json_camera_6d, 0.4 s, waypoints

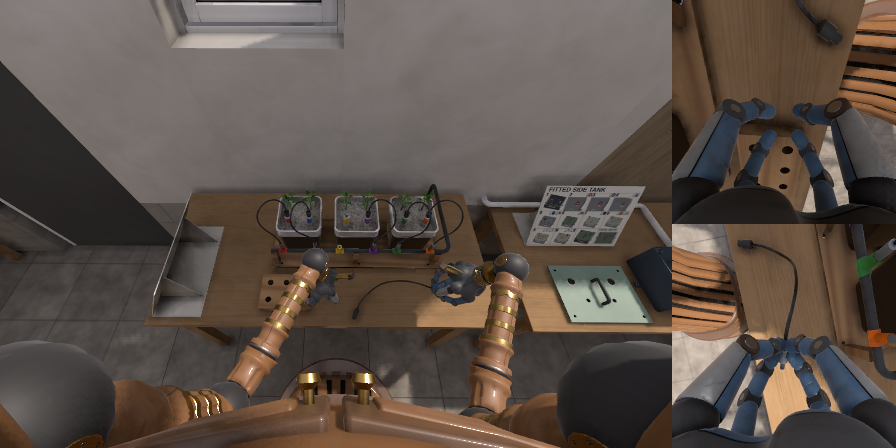R 357 231 991, -42 40 81, 77 -31 55, 5, tips 0 -9 177, 11 4 178, 2 16 175, -14 -4 174. L -51 264 1074, 4 54 84, 75 54 -38, 41, tips 0 31 179, 30 0 179, 0 -30 179, -31 -1 179. Base. Head 0 57. Camera 1116, 0 -54 -84
{"right": {"position": [0.357, 0.231, 0.991], "rotation": [-0.473, -0.864, 0.174, 0.772, -0.311, 0.554], "gripper": 0.005, "thumb": [0.000, -0.009, 0.177], "index": [0.011, 0.004, 0.178], "middle": [0.002, 0.016, 0.175], "ring": [-0.014, -0.004, 0.174]}, "left": {"position": [-0.051, 0.264, 1.074], "rotation": [0.658, -0.648, 0.383, 0.752, 0.538, -0.380], "gripper": 0.041, "thumb": [0.000, 0.031, 0.179], "index": [0.030, 0.000, 0.179], "middle": [0.000, -0.030, 0.179], "ring": [-0.031, -0.001, 0.179]}, "base": [0.000, 0.000, 0.000], "head": [0.000, 0.999]}

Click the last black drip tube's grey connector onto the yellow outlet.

{"right": {"position": [0.440, 0.255, 1.038], "rotation": [-0.566, -0.772, 0.289, 0.789, -0.406, 0.461], "gripper": 0.000, "thumb": [0.000, 0.016, 0.159], "index": [-0.026, 0.000, 0.147], "middle": [0.000, -0.016, 0.152], "ring": [0.016, 0.000, 0.152]}, "left": {"position": [0.011, 0.270, 1.091], "rotation": [0.657, -0.650, 0.382, 0.753, 0.537, -0.381], "gripper": 0.041, "thumb": [0.000, 0.031, 0.179], "index": [0.031, 0.000, 0.179], "middle": [0.000, -0.031, 0.179], "ring": [-0.031, -0.001, 0.179]}, "base": [0.000, 0.000, 0.000], "head": [0.000, 0.999]}
